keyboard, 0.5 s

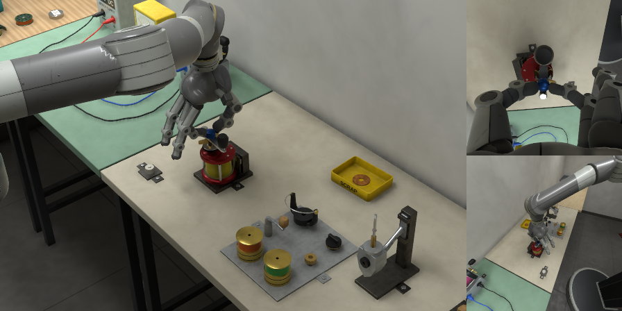R -97 1016 1456, 0 100 0, -88 0 -48, 16, tips 0 -22 159, 30 98 174, 0 17 161, -30 97 175. Camera 1159, -2 60 80, 100 4 0

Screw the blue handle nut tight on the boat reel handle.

> w1 e12 x15 thumb 0 -1 1 middle 0 2 1
